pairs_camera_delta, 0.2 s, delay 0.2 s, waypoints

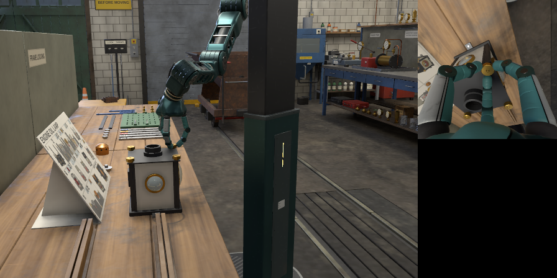R -119 13 1374, 1 97 23, 70 16 -70, 22, tips 0 -19 152, 17 10 153, -17 10 152. Base. Camera 517, -1 -97 -23

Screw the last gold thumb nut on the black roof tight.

position x=-1 y=+0 z=+1 rotation rx=-0.4 ry=-44.5 rz=-10.5 grip=+2 thumb thumb_x=+0 thumb_y=-2 thumb_z=-1 index index_x=+0 index_y=+0 index_z=-2 middle middle_x=-1 middle_y=+1 middle_z=-1 | base forward=+0 left=+0 turn_left=+0.1
